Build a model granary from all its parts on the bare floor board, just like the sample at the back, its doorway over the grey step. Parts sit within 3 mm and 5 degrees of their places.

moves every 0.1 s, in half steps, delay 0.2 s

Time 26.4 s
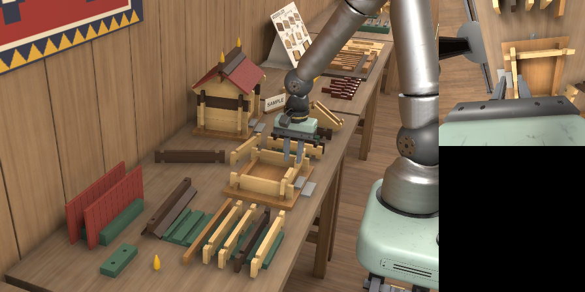C527 R555671558500600500408500540024e602539536

R460512389
R460514389
R462514392
R462514392
R463514394
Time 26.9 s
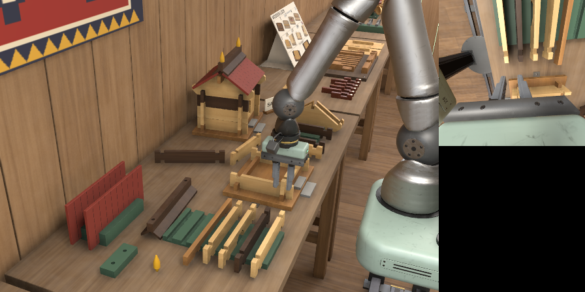C527 R544674527501600500408500540024e592540529

R468520406
R474524424
R482526451
R492522477
R498514493
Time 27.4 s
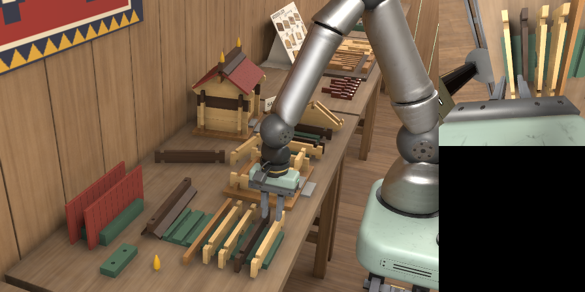C527 R536680502500600500408500540024e579545521

R498508499
hold
hold
R502500501
hold
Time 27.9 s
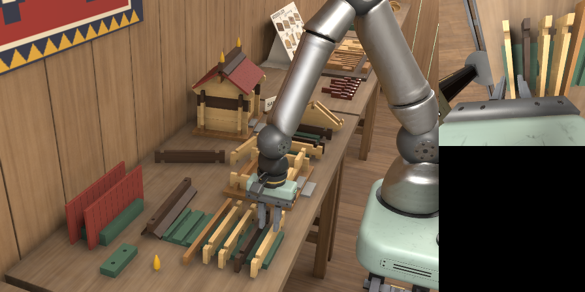C527 R535682500500600500408500540024e577546521

R500502500502500501500
R502514499
R502526499
R502538501
R502546501
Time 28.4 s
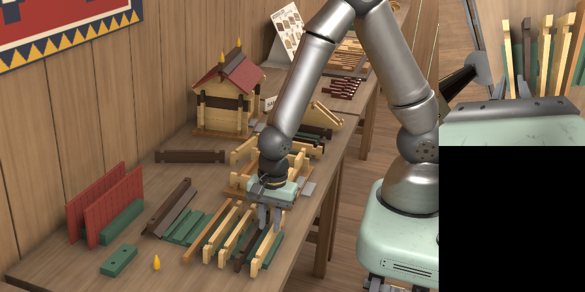C527 R536684500500600500408500540024e576546520

R500538500
R500522500
hold
R500502500
hold
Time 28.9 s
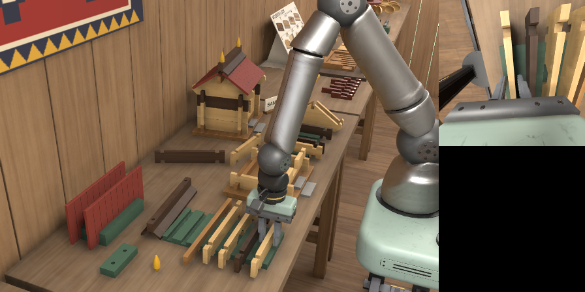C527 R536693500500600500408500540024e567552517

R500500500500500500476
hold
hold
hold
hold
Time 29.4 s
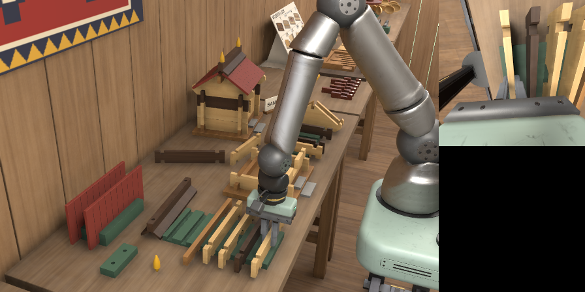C527 R536694500500600500408500540012e567552517

hold
R500482500
R500462500
R500432506
R498408516
R497408547
R494426579
